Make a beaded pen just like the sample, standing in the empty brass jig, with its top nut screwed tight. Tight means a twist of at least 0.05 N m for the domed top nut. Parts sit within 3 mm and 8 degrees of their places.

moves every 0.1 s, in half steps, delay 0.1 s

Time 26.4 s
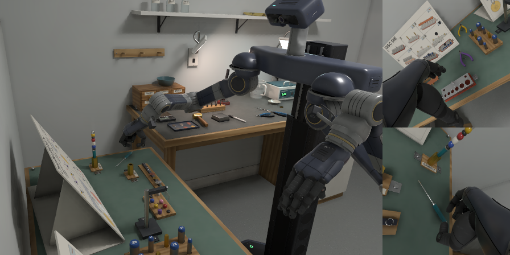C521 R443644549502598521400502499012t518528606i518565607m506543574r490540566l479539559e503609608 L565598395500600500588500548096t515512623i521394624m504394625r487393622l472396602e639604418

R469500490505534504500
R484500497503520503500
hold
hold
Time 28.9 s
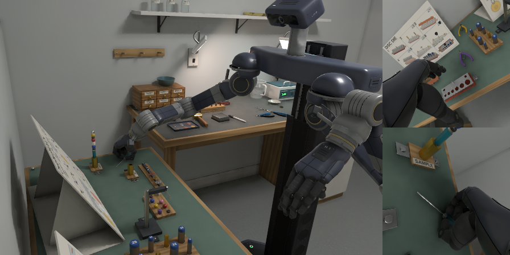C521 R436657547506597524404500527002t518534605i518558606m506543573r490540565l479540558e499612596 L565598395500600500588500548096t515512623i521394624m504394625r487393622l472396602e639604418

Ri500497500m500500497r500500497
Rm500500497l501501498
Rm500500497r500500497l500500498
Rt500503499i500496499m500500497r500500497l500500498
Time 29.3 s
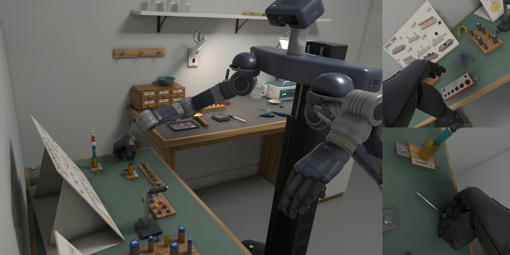C521 R436657547506597524404500527001t518534605i518558607m506544569r490540562l479540555e499612596 L565598395500600500588500548096t515512623i521394624m504394625r487393622l472396602e639604418

R502494501m500500497r500501497l500500498
R502482501l500501498
R502466501t501504499i501497499m500501498
R502456501497500500500t500503499m500501499r500502499
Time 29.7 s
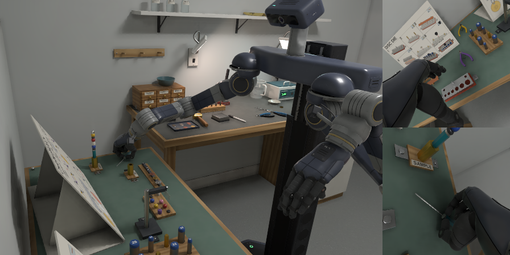C521 R436655547507597524404500527001t517534606i518557608m506544566r490541558l478541553e498612596 L565598395500600500588500548096t515512623i521394624m504394625r487393622l472396602e639604418

R504450495492498501500t500502500i500498499m500500501r500501500l500500501
R506450490484494500500r500501501
R511454481472488502500m500500502r500500502l501500502e510498525
R515458473462484501500m500500502
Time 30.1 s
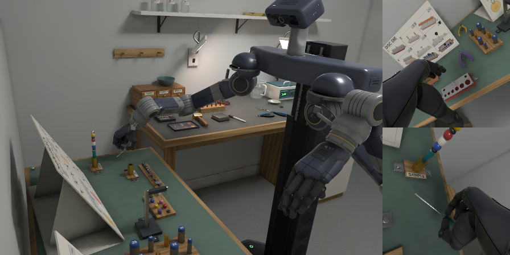C521 R437644544506599515403502523001t517535606i518557608m506544566r490542559l478541553e498610598 L565598395500600500588500548096t515512623i521394624m504394625r487393622l472396602e639604418

R515460471458482503500
R515464471458480503500
R515464471456480502500
R513464469456482502500
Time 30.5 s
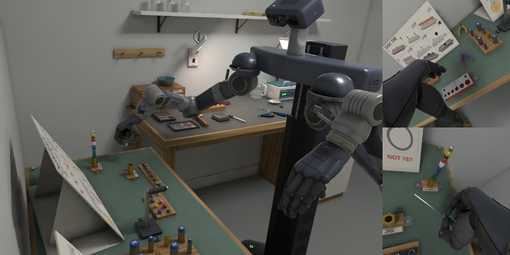C521 R440636536503599483400505508001t517535606i518557608m507544568r490542560l479541554e504613604 L565598395500600500588500548096t515512623i521394624m504394625r487393622l472396602e639604418

R515468468458482503500e535528512
R515472468458482503500e536530507
R515476468456482502500e537536500
R515482468456482502500e538538493
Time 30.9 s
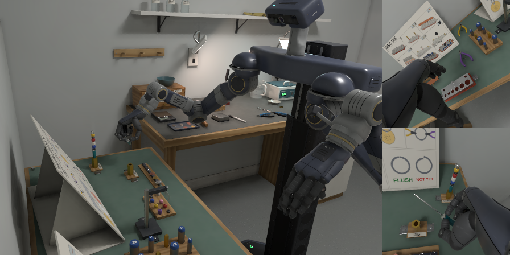C521 R443629528506588453400503493001t517535606i518557608m507544568r490542560l479541554e511620606 L565598395500600500588500548096t515512623i521394624m504394625r487393622l472396602e639604418

R511488472457482498500t501503499i501497499e532532490
R508492478458482490500
R507496480459482486500t501504498i501496498m500500499r500500499l500500499
R505498478459482486500t500502499i500497498
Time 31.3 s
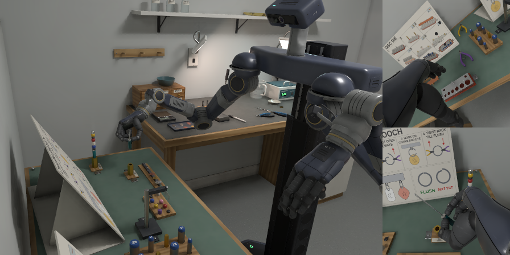C521 R446625521517568429402502478001t518535606i519557608m507544568r490542560l479541554e518627604 L565598395500600500588500548096t515512623i521394624m504394625r487393622l472396602e639604418

R507498477458480488500
R510500477458480488500m500500501r500500501l500500501
R510502477459482486500
R508502475461482487500
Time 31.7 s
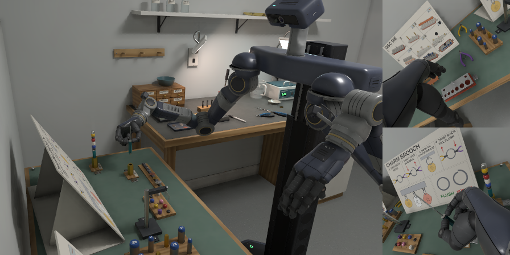C521 R448625514535540415407502463001t518535606i518557608m507544567r490542560l479541554e521632599 L565598395500600500588500548096t515512623i521394624m504394625r487393622l472396602e639604418

R507504480467484490500
R505504485475488492500
R504500493487494494500
hold
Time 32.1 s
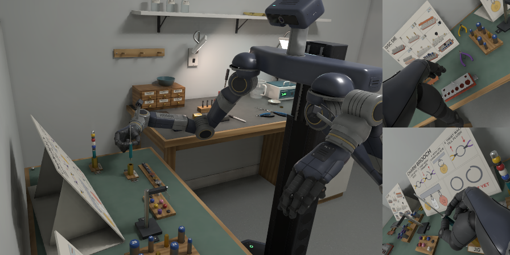C521 R449624510546517413412500453001t518535606i518557608m507544568r490542560l478541555e520634592 L565598395500600500588500548096t515512623i521394624m504394625r487393622l472396602e639604418

hold
hold
R499512504497500500500
R498524506494500500500
R499524504
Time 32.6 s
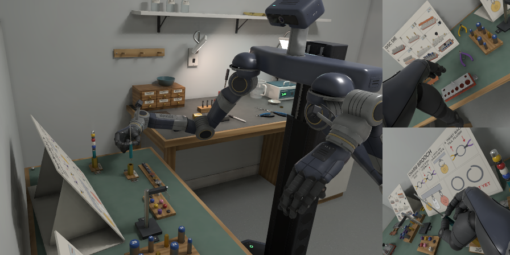C521 R449625510546517413412500453001t518535606i518557608m507544568r490542560l478541555e520634592 L565598395500600500588500548096t515512623i521394624m504394625r487393622l472396602e639604418

R499520504e500500500
R500520503e500498503
R502520501
R502520501
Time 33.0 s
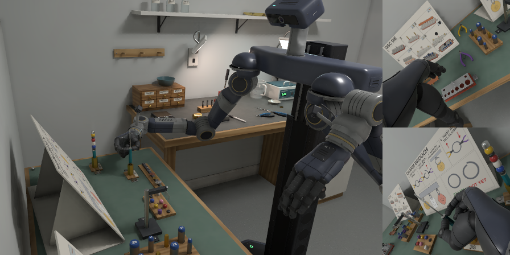C521 R448631511546515413412499453001t518535606i518557608m507544568r490542560l478541555e521635591 L565598395500600500588500548096t515512623i521394624m504394625r487393622l472396602e639604418

R502520501
R502520501
R502522501
R502520501
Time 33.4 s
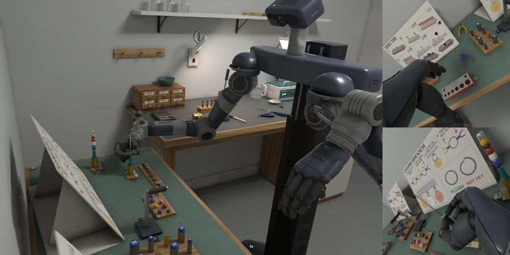C521 R448635511546515413412499453001t518535606i518557608m507544568r490542560l478541555e522636590 L565598395500600500588500548096t515512623i521394624m504394625r487393622l472396602e639604418

R500518503
R500510503
hold
hold
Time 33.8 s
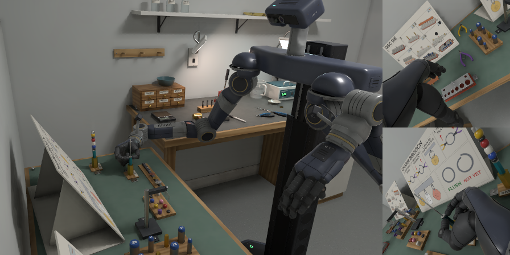C521 R448639511546515413412499453001t518535606i518557608m507544568r490542560l478541555e522636590 L565598395500600500588500548096t515512623i521394624m504394625r487393622l472396602e639604418

Ri501498499
Rt500501500i500499500
R502500501t500499500i500501500
Rt500497500i499502500
Rt500496501i499504500
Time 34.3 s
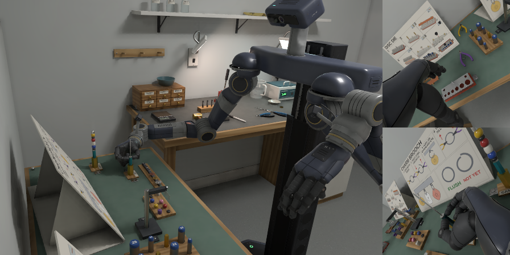C521 R448639511546515413412499453002t518534606i519558608m507544568r490542560l478541555e522636590 L565598395500600500588500548096t515512623i521394624m504394625r487393622l472396602e639604418

Rt500495501i499507500r500500501
Rt499495500i499507500m500500502r500500502l500500502
Rm500500505
Rr500500502
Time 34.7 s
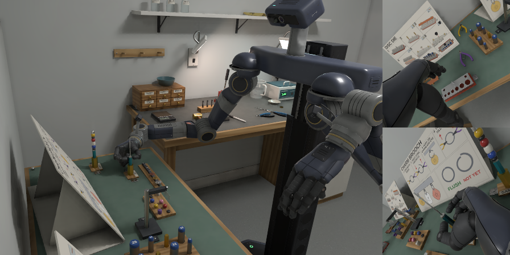C521 R448639511546515413412499453011t518529607i517565608m507544569r490542562l478541556e522636590 L565598395500600500588500548096t515512623i521394624m504394625r487393622l472396602e639604418

Ri500501500m500500504r500500502l500500502
hold
Rr500500502
Rr500499501l500499501
Rr500499501
Rr500499501
R499498504l501499501
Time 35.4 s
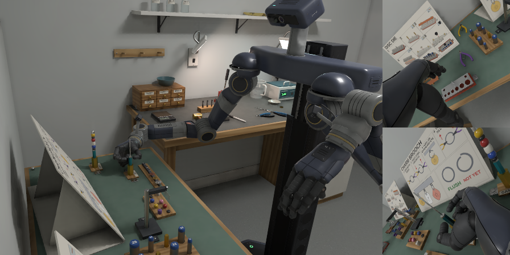C521 R448639511546515413412499453013t517527607i517566608m507544574r490541565l478540559e522636590 L565598395500600500588500548096t515512623i521394624m504394625r487393622l472396602e639604418

R493492518
R487484531
R483470535503500503500
R483456535509500505500
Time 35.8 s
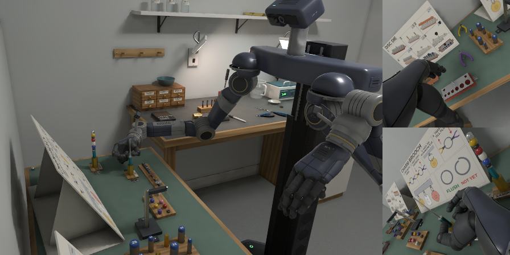C521 R446637515546516413412499453013t517527607i517566608m507544574r490540566l479539560e521635591 L565598395500600500588500548096t515512623i521394624m504394625r487393622l472396602e639604418

R488430526519500508500e474470536
R494408516529500515500e469460545
R507406504535506517500e473460543
R519420490537512516500t500501500e480464538
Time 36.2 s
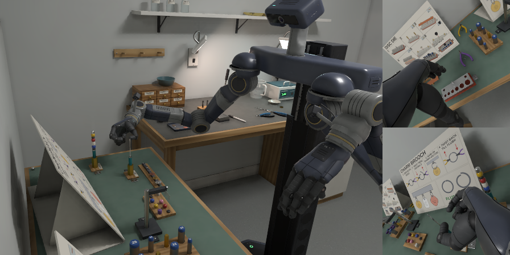C521 R443621520543535417411499454013t517527607i517566608m507544574r490540566l479539560e516629598 L565598396500600500588500548096t515512623i521394624m504394625r487393622l472396602e639604418

R535448472535518514500t500503499i500497499m500500499l500500499e492474530
R549474458534522513500t500502500i500498500m500500501l500501500
R554488449532526512500t500502499i500498499m499500500l500500499
R554496446532526512500t500501500i500499500m500500501l500500501
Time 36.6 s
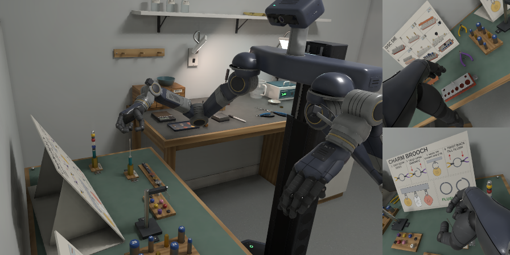C521 R451613513526560425405501467010t517529606i518565608m507543574r490540566l479539559e513623605 L565598395500600500588500548096t515512623i521394624m504394625r487393622l472396602e639604418

R551504444533524510500i500498499m500500499l500499500
R550512442534526506500t501502499i501496499m500500497r500500497l500500498
R548518438536528504500t500499500i500500501m500500501r500500501l501500500e430458440
R548522435536526504500i500501501m500500501r500500501l500500501e426452418
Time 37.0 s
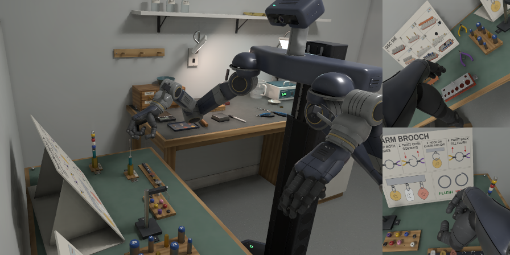C521 R462615500509580440401501487007t518531606i518562607m506543572r490540564l479539558e506618601 L565598395500600500588500548096t515512623i521394624m504394625r487393622l472396602e639604418

R547528433534526503500m500500502e432454392
R547534427534528500500e445456371
R547540424535526499500e465460357
R550546424534526497500e489468351
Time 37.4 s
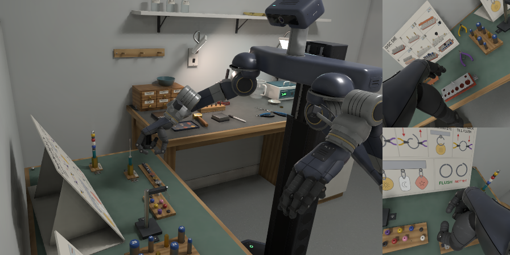C521 R471623485498593463400500507009t517530606i518564608m506543574r490540566l478539560e491608578 L565598395500600500588500548096t515512623i521394624m504394625r487393622l472396602e639604418

R549550421531526495500e510478353
R548550423529524494500e529482362
R547552424526522494500e544484372
R544550427524520494500e553484382
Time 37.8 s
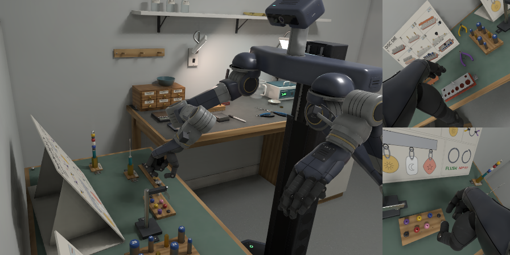C521 R482635468497599487404500527009t517530606i518564608m506543574r490540566l478539560e492602546 L565598395500600500588500548096t515512623i521394624m504394625r487393622l472396602e639604418

R535542443518516494500e551486407
R525528461512510495500
R511514481505506497500
hold
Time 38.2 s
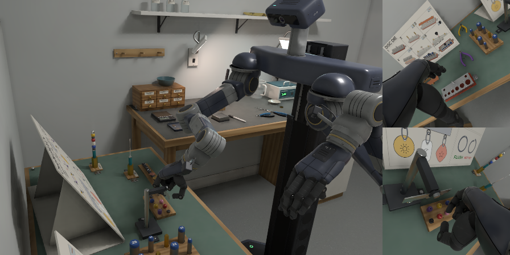C521 R489643457500600501407500537009t517530606i518564608m506543574r490540566l478539560e503599525 L565598395500600500588500548096t515512623i521394624m504394625r487393622l472396602e639604418

hold
hold
hold
hold
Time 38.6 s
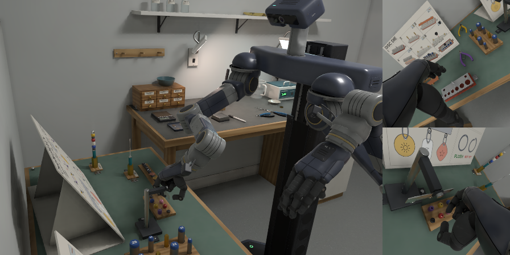C521 R489643457500600500407500538009t517530606i518564608m506543574r490540566l478539560e504599524 L565598395500600500588500548096t515512623i521394624m504394625r487393622l472396602e639604418

R501522498
R500542494
R497544495
R498536496
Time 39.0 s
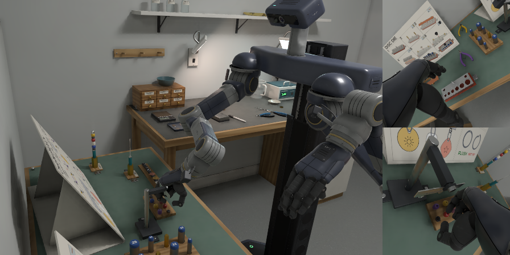C521 R488649456500600500407500538009t517530606i518564608m506543574r490540566l478539560e505601523 L565598395500600500588500548096t515512623i521394624m504394625r487393622l472396602e639604418

R500530500
R500522503
hold
R502502504
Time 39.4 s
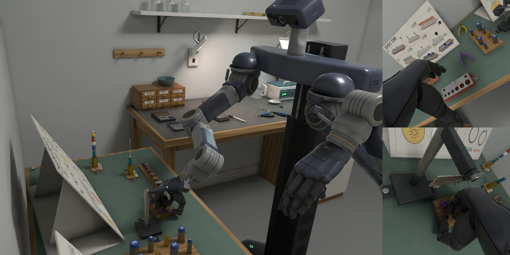C521 R488655455500600500407500538009t517530606i518563608m506543574r490540566l478539560e507604523 L565598395500600500588500548096t515512623i521394624m504394625r487393622l472396602e639604418

Rt500504500i500496500
Ri500495500
Rt500504500
Rt500503500i500495500
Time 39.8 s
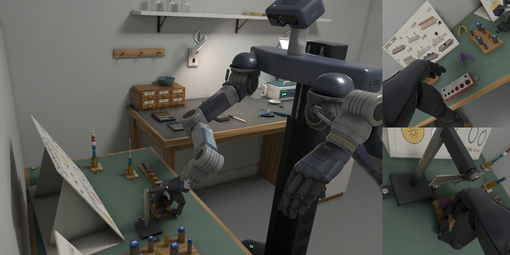C521 R488655455500600500407500538004t517533606i518561608m506543574r490540566l478539560e507604523 L565598395500600500588500548096t515512623i521394624m504394625r487393622l472396602e639604418

Ri500495500
Rt500502500
Rt500498500i500499500
Rt501501498i501498498m500500498r500500498l501501498
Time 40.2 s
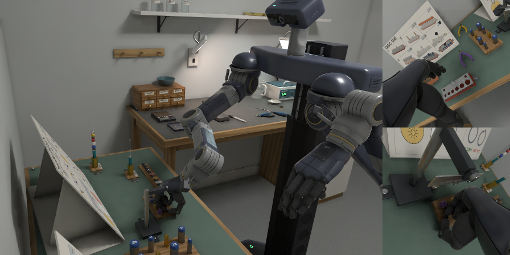C521 R488655455500600500407500538001t517534606i518558608m506543574r490540566l478539560e507604523 L565598395500600500588500548096t515512623i521394624m504394625r487393622l472396602e639604418

Rt501502498i501497498m500500497r500500497
Rt501504499m500500497l501500497
Rm500500497r500500497l500500497
Ri500497499m500500497r500500497
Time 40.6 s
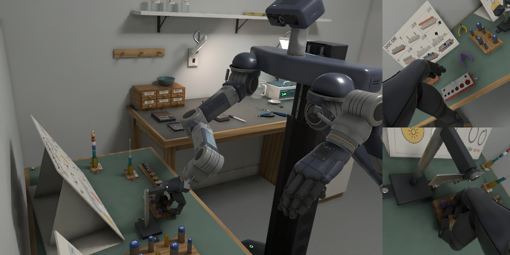C521 R488655455500600500407500538001t518535606i519558607m506543571r490540563l479539557e507604523 L565598395500600500588500548096t515512623i521394624m504394625r487393622l472396602e639604418

Rm500500497l500500498
R502500501i500496499m500500497r500500497l500501498
R500488503m500500497l500501498
R500474506
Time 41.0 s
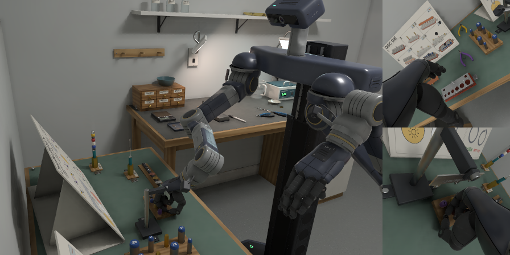C521 R488655455500600500407500538001t518535606i518558607m506543567r491540560l479540554e507604523 L565598395500600500588500548096t515512623i521394624m504394625r487393622l472396602e639604418

R495454515500496500500m500501498r499501498l500501498
R489440528500492500500e468480525
R472434547499484502500e451480548
R459434563500476500500
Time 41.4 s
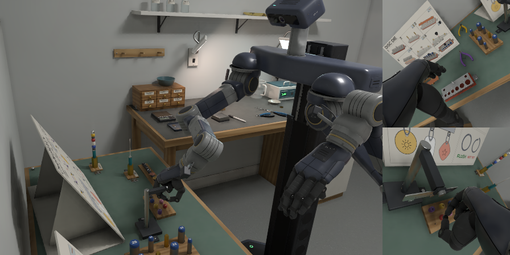C521 R486644459500600500406500533001t518535606i518557608m506544565r490541558l478541552e503601526 L565598395500600500588500548096t515512623i521394624m504394625r487393622l472396602e639604418

R453434570501472498500
R452434572500470500500
R452436572500470500500e457478587
R450440570500472500500e464474588
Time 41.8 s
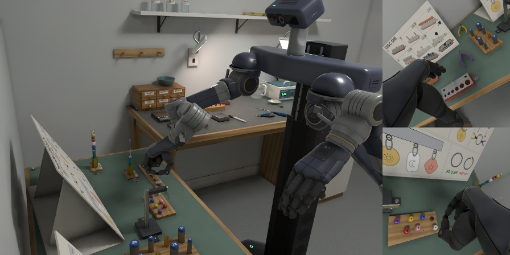C521 R475630475500600500401500512001t518535606i518557608m506544565r490541558l478541552e491598544 L565598395500600500588500548096t515512623i521394624m504394625r487393622l472396602e639604418

R446446575500470500500e473480593
R445452579500468500500e482486598
R444460581500464500500t500504498i501496498r500501500e492494604
R442466582500458500500e503498610
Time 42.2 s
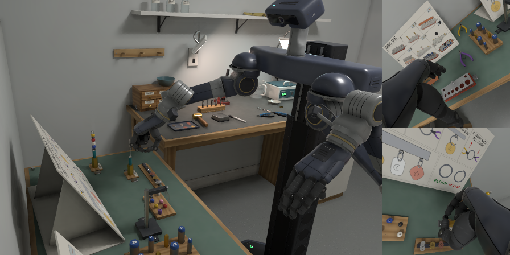C521 R463619491500600500401500487001t518535606i518557608m506544565r490541558l478541552e485594566 L565598395500600500588500548096t515512623i521394624m504394625r487393622l472396602e639604418

R440474585500454500500e514504612
R441484584500452500500e523508602
R453492570500460500500
R466496552500470500500
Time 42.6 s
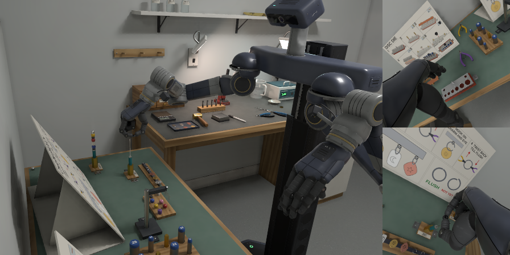C521 R450614509500600500411500455001t518535606i519557608m506544565r490542558l478541552e488594590 L565598395500600500588500548096t515512623i521394624m504394625r487393622l472396602e639604418

R482500527500484500500
R495500509
hold
R502498501
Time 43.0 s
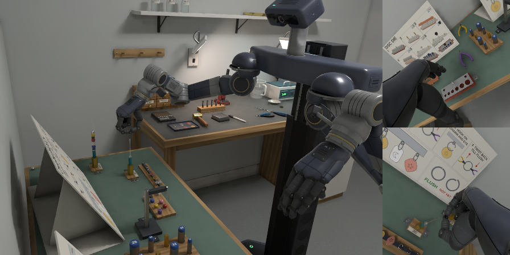C521 R447614514500600500416500445001t518535606i519557608m506544565r490542558l478541552e490596596 L565598395500600500588500548096t515512623i521394624m504394625r487393622l472396602e639604418

R503500500
R503512497
R502524494
R504522495
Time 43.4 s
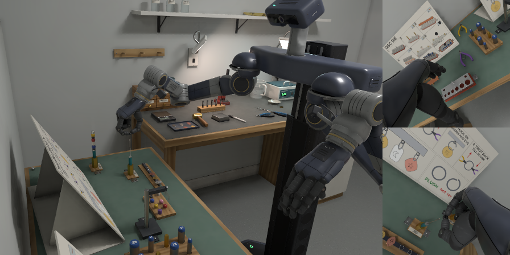C521 R447616513500600500416500446001t518535606i519557608m506544565r490542558l478541552e491598596 L565598395500600500588500548096t515512623i521394624m504394625r487393622l472396602e639604418

R503516500
R502510501
R502510501
R502516501
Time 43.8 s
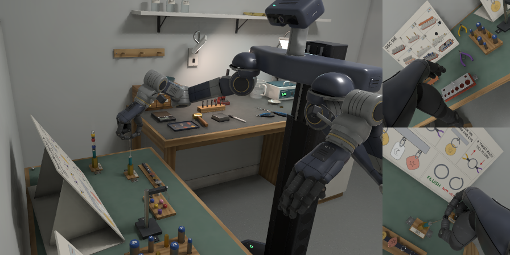C521 R447619513500600500416500446001t518535606i519557608m506544565r490542558l478541552e491599596 L565598395500600500588500548096t515512623i521394624m504394625r487393622l472396602e639604418

R502524501498500499500
R500540503495500496500e513522509
R500552503493500496500e519530511
R502556504493500496500e522534508
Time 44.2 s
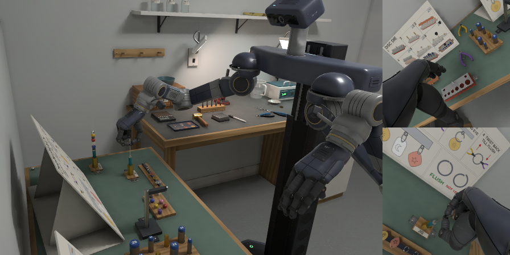C521 R447628512502600497416500446001t518535606i519557608m506544565r490542558l478541552e495605597 L565598395500600500588500548096t515512623i521394624m504394625r487393622l472396602e639604418

R502550504494500498500
R502536501
R502522501498500499500
R500510503
